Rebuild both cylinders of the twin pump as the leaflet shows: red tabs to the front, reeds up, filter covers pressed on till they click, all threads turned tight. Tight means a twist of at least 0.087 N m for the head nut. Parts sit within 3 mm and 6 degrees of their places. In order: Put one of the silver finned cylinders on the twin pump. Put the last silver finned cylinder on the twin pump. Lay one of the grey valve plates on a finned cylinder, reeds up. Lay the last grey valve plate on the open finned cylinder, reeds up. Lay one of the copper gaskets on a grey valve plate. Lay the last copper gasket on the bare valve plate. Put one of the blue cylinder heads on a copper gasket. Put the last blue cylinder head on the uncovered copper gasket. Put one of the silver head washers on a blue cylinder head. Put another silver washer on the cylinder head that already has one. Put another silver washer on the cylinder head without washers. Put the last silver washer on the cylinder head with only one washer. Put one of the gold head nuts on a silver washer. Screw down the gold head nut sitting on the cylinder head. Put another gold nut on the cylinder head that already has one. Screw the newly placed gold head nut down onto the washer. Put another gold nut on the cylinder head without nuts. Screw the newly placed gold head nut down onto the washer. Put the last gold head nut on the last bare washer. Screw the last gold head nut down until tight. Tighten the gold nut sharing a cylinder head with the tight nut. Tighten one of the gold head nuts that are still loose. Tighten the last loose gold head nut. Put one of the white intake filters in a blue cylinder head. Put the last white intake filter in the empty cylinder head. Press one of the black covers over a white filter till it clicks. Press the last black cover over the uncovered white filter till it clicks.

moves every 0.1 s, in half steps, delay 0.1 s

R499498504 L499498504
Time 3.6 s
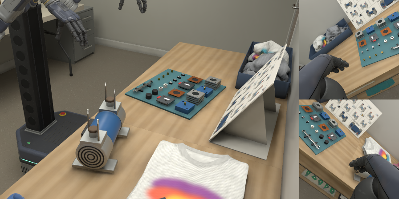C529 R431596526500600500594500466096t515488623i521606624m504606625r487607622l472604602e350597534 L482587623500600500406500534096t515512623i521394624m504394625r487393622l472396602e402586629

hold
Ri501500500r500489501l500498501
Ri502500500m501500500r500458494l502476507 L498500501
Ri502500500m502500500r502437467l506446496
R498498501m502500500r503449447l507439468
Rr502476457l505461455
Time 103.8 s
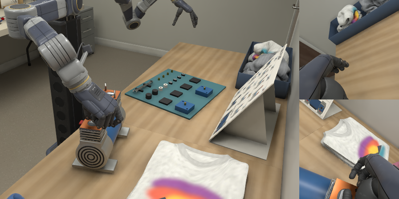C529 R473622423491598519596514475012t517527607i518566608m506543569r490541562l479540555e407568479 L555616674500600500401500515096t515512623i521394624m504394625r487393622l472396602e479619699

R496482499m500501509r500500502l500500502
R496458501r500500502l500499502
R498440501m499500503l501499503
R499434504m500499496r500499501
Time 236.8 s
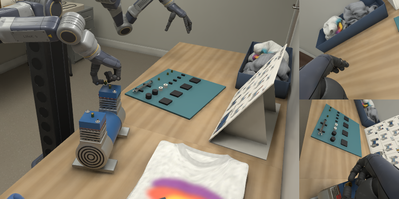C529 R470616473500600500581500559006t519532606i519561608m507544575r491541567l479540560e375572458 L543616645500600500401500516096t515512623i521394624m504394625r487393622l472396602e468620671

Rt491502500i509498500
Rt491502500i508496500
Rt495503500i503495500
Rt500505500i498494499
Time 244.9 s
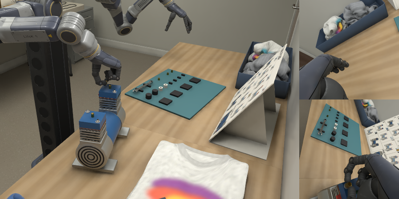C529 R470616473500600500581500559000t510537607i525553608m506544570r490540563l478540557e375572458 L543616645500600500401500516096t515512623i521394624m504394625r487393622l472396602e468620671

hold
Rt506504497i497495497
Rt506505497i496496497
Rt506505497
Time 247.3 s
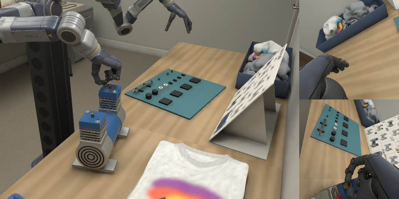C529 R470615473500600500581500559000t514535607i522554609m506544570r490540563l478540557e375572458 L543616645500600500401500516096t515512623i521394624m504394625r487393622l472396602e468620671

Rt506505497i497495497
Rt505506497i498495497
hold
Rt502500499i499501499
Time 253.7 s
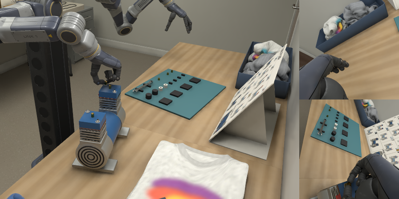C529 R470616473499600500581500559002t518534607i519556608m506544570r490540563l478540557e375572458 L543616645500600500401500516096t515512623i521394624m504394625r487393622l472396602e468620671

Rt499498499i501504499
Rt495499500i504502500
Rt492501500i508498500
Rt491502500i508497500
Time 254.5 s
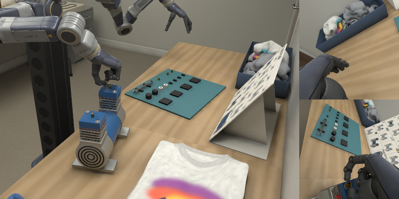C529 R470616473500600500581500559000t510536606i526553607m506544570r490540563l478540557e375572458 L543616645500600500401500516096t515512623i521394624m504394625r487393622l472396602e468620671

Rt505505499
Ri497495498
Rt506505497
Rt506505497i497496497
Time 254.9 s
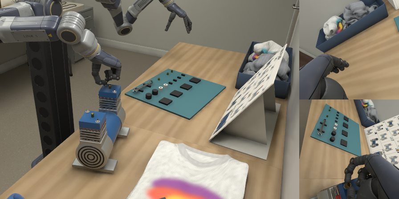C529 R470615473500600500581500559000t511536607i524553608m506544570r490540563l478540557e375572458 L543616645500600500401500516096t515512623i521394624m504394625r487393622l472396602e468620671

Rt506505497i496496497
Rt506505497
Rt506506497i497495497
hold
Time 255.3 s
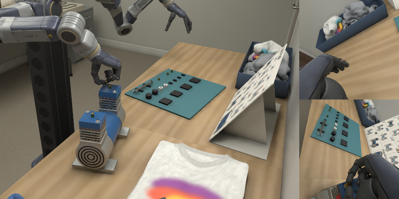C529 R470615473500600500581500559000t516535607i520555609m506544570r490540563l478540557e375572458 L543616645500600500401500516096t515512623i521394624m504394625r487393622l472396602e468620671

Rt504506497
Rt502499499i500502499
Rt501498499i499505499
Ri500505500
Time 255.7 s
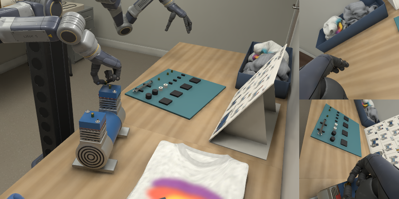C529 R470616473499600500581500559002t519533606i519557608m506544570r490540563l478540557e375572458 L543616645500600500401500516096t515512623i521394624m504394625r487393622l472396602e468620671

Rt497499500i503503500
Rt493500500i507500500
Rt490501500i508497500
Rt492502500i506496500
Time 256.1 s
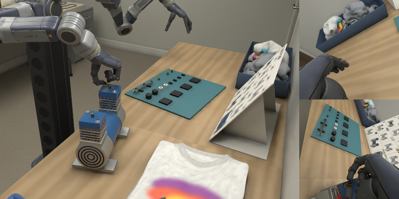C529 R470616473499600500581500559004t512533606i525559608m506544570r490540563l478540557e375572458 L543616645500600500401500516096t515512623i521394624m504394625r487393622l472396602e468620671

Rt497503500i502495499
Rt503506499i498493498
Rt505508498i495492497
Rt506506499i496494498
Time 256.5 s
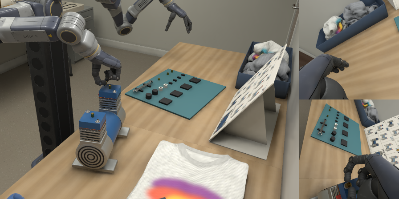C529 R470616473500600500581500559000t510536606i526553607m506544570r490540563l478540557e375572458 L543616645500600500401500516096t515512623i521394624m504394625r487393622l472396602e468620671

Rt505505499
Rt506505498
Ri497495497
Rt506505497i496496497
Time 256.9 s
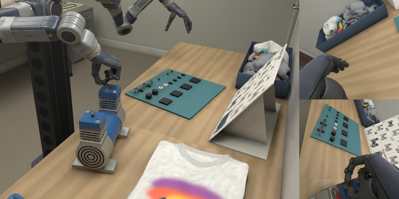C529 R470615473500600500581500559000t512536607i525553608m506544570r490540563l478540557e375572458 L543616645500600500401500516096t515512623i521394624m504394625r487393622l472396602e468620671

Rt506505497
Rt506505497i496495497
Rt505506497i498495497
hold
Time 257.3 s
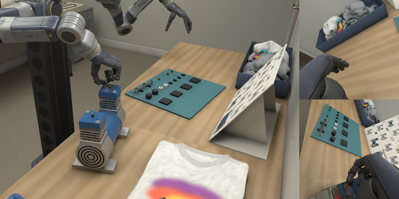C529 R470615473500600500581500559000t517535607i519555608m506544570r490540563l478540557e375572458 L543616645500600500401500516096t515512623i521394624m504394625r487393622l472396602e468620671

Rt502500499i500501499
Rt502499499i499504499
Rt502498499i499505499
Rt499498500i501503500
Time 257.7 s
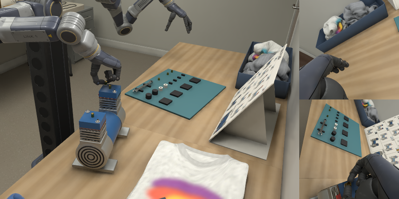C529 R470616473499600500581500559003t519533606i519558607m506544570r490540563l478540557e375572458 L543616645500600500401500516096t515512623i521394624m504394625r487393622l472396602e468620671

Rt494499500i505501500
Rt490501500i508498500
Rt490502500i507497500
Rt495503500i504496500
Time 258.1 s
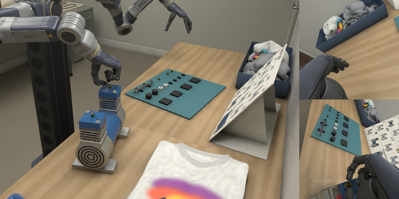C529 R470616473499600500581500559003t510533606i526558608m506544570r490540563l478540557e375572458 L543616645500600500401500516096t515512623i521394624m504394625r487393622l472396602e468620671

Rt501505499i499494499
Rt505507499i496492498
Rt505507499i495492498
Rt506505499i497495498
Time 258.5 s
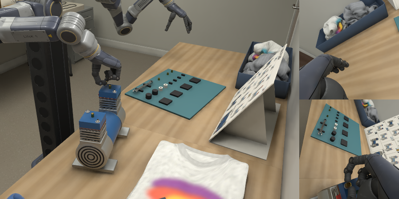C529 R470615473500600500581500559000t510537606i525553608m506544570r490540563l478540557e375572458 L543616645500600500401500516096t515512623i521394624m504394625r487393622l472396602e468620671

hold
Ri497496497
Rt506505497
Rt506505497i496496497
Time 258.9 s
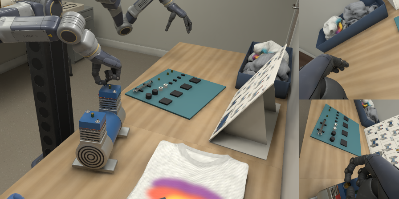C529 R470615473500600500581500559000t513536607i524554609m506544570r490540563l478540557e375572458 L543616645500600500401500516096t515512623i521394624m504394625r487393622l472396602e468620671

Rt506505496i496495496
Rt506505497
Ri499495497
hold
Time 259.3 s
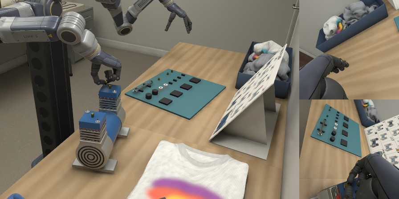C529 R470615473500600500581500559000t517535606i519555608m506544570r490540563l478540557e375572458 L543616645500600500401500516096t515512623i521394624m504394625r487393622l472396602e468620671

Rt502499500i500502500
Rt502498499i499505499
Rt500498500i500505500
Rt496499500i503503500
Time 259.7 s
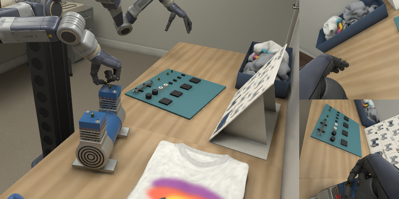C529 R470616473499600500581500559004t519533606i519559608m506544570r490540563l478540557e375572458 L543616645500600500401500516096t515512623i521394624m504394625r487393622l472396602e468620671

Rt492500500i507499500
Rt490501500i508497500
Rt493502500i505496500
Rt498504500i501495499
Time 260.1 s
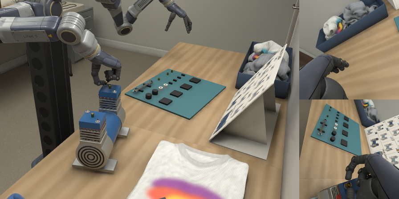C529 R470616473500600500581500559002t509534606i527557608m506544570r490540563l478540557e375572458 L543616645500600500401500516096t515512623i521394624m504394625r487393622l472396602e468620671

Rt503507499i497493498
Rt505508498i495492497
Rt505505499
Rt506504498i497495498
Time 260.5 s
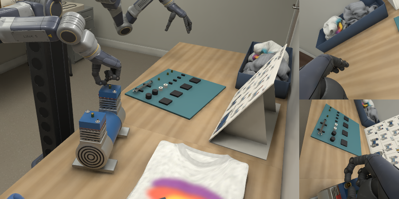C529 R470615473500600500581500559000t510536607i524554608m506544570r490540563l478540557e375572458 L543616645500600500401500516096t515512623i521394624m504394625r487393622l472396602e468620671

Ri497495497
Rt506505497
Rt506505497
Ri497495497
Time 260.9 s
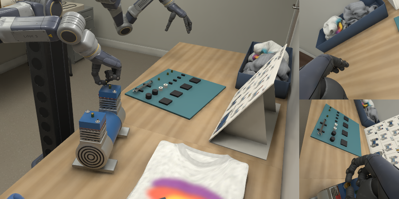C529 R470615473500600500581500559000t514535607i523554608m506544570r490540563l478540557e375572458 L543616645500600500401500516096t515512623i521394624m504394625r487393622l472396602e468620671

Rt505506497
Rt505506497
Ri499495497
Rt502499499i499501499
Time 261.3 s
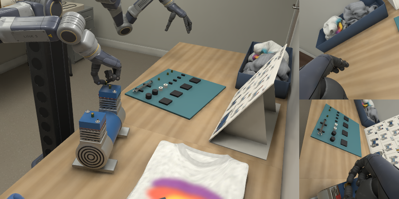C529 R470615473499600500581500559000t518535607i519555609m506544570r490540563l478540557e375572458 L543616645500600500401500516096t515512623i521394624m504394625r487393622l472396602e468620671

Rt502498499i499504499
Ri500505499
Rt498499500i502503500
Rt494500500i506501500
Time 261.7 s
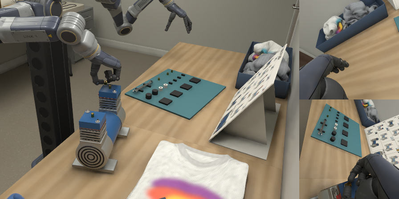C529 R470616473499600500581500559005t519533606i519559608m506544570r490540563l478540557e375572458 L543616645500600500401500516096t515512623i521394624m504394625r487393622l472396602e468620671

Rt490501500i508498500
Rt491502500i507497500
Rt496503500i503495500
Rt501505500i498493499
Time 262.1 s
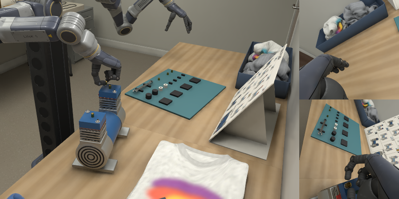C529 R470616473500600500581500559001t509534606i528556608m506544570r490540563l478540557e375572458 L543616645500600500401500516096t515512623i521394624m504394625r487393622l472396602e468620671

Rt505507499i495492498
Rt506506499
hold
Rt505505498
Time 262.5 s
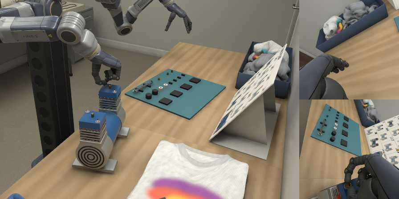C529 R470615473500600500581500559000t511536607i525553609m506544570r490540563l478540557e375572458 L543616645500600500401500516096t515512623i521394624m504394625r487393622l472396602e468620671

Rt505505497i497495496
Rt506505497i496495496
Rt506505497
Rt506505497i497495497
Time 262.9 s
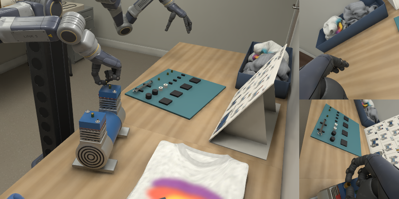C529 R470615473500600500581500559000t515535607i521555609m506544570r490540563l478540557e375572458 L543616645500600500401500516096t515512623i521394624m504394625r487393622l472396602e468620671

Rt505506497i498495497
Rt505506497
Rt502500499i498500499
Rt502499499i499503499
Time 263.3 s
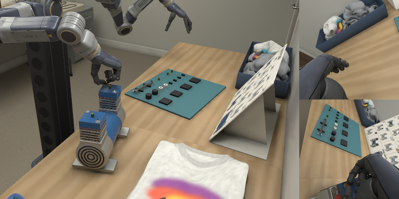C529 R470615473499600500581500559000t518535606i519555609m506544570r490540563l478540557e375572458 L543616645500600500401500516096t515512623i521394624m504394625r487393622l472396602e468620671

Rt501498499i499505499
Rt500498500i501504500
Rt495499500i504502500
Rt492500500i508498500
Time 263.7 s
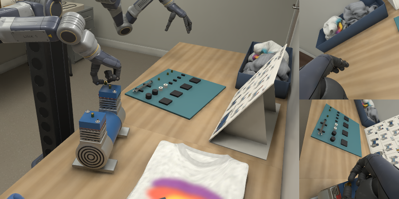C529 R470616473499600500581500559005t518532606i520560608m506544570r490540563l478540557e375572458 L543616645500600500401500516096t515512623i521394624m504394625r487393622l472396602e468620671

Rt490502500i508497500
Rt494503500i505496500
Rt499504500i500495499
Rt504507499i496492498
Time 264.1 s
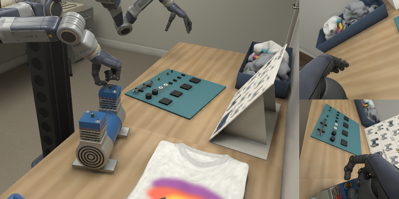C529 R470616473500600500581500559000t509536606i527554607m506544570r490540563l478540557e375572458 L543616645500600500401500516096t515512623i521394624m504394625r487393622l472396602e468620671

Rt505507498i495492497
Rt505505499
Rt506504498i497495497
Ri497496497
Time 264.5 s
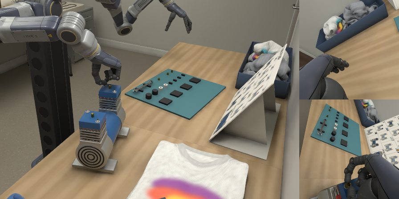C529 R470615473500600500581500559000t511536607i525553608m506544570r490540563l478540557e375572458 L543616645500600500401500516096t515512623i521394624m504394625r487393622l472396602e468620671

Rt506505497i496496497
Rt506505497
Rt506505497i497495497
Ri498495497
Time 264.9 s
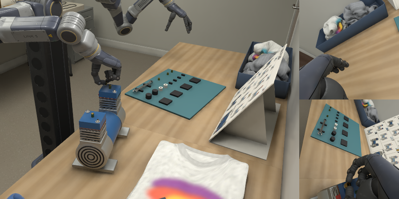C529 R470615473500600500581500559000t515535606i521555608m506544570r490540563l478540557e375572458 L543616645500600500401500516096t515512623i521394624m504394625r487393622l472396602e468620671

Rt505506497
hold
Rt502504498i500496497
Rt501501499i499501499
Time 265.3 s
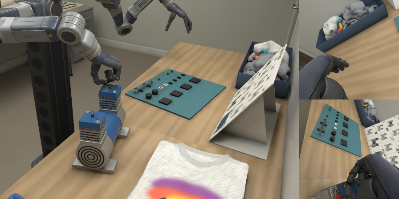C529 R470615473499600500581500559000t518535606i519555608m506544570r490540563l478540557e375572458 L543616645500600500401500516096t515512623i521394624m504394625r487393622l472396602e468620671

Rt502498500i499505500
Rt501497500
Ri500503500
hold
Rt499500500
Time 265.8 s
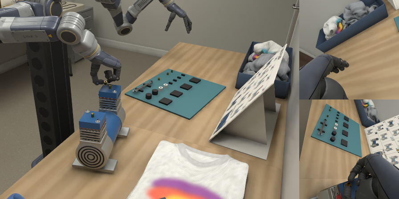C529 R470616473499600500581500559006t519532606i519560608m506544570r490540563l478540557e375572458 L543616645500600500401500516096t515512623i521394624m504394625r487393622l472396602e468620671

Rt500501500
Rt499500500i499502500m500500502r500500501
Ri499503500m500499504r500500502l501499503
hold
Rt500505500i501495500r500500502
Rt500505500i501495500m500500501
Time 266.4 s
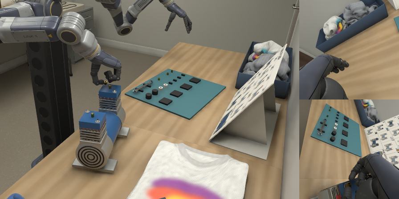C529 R470616473500600500581500559005t518533606i518562608m506543574r490540565l479539559e375572458 L543616645500600500401500516096t515512623i521394624m504394625r487393622l472396602e468620671

Ri501495500
Rt499498500i500495500
Ri500495500
Rt500499499i500499499
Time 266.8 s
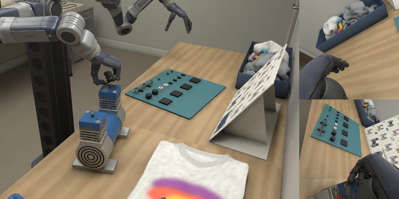C529 R470616473500600500581500559002t517533607i518556609m506543574r490540566l479539559e375572458 L543616645500600500401500516096t515512623i521394624m504394625r487393622l472396602e468620671

Rt501504498i501498497m500500498r500500499l500500499
Rt501507497i501497497m500500497r500500497l500500497
Rt501506498m500500497
Ri500496498m500500497r500500497
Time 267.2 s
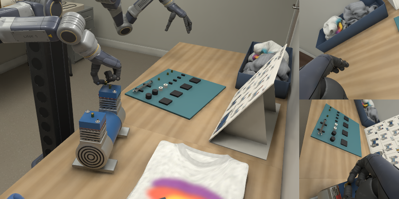C529 R470616473500600500581500559000t518534606i519556607m506543571r491540563l479540557e375572458 L543616645500600500401500516096t515512623i521394624m504394625r487393622l472396602e468620671

Rt500505498i500495498m500500497r500500497l501501498
Ri501495498m500500497l501501498
Rm500500497r500500497l500501498
hold
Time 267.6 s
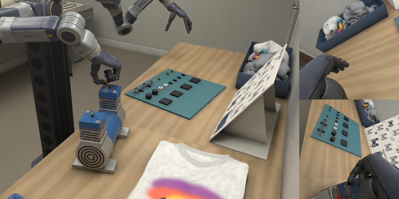C529 R470615473500600500581500559000t518535606i519555608m506544567r491540560l479541554e375572458 L543616645500600500401500516096t515512623i521394624m504394625r487393622l472396602e468620671

Rm500500497r499501497l500500498
hold
Rm500500497l500501498
hold
Rm500501498r500501499l500501498
hold
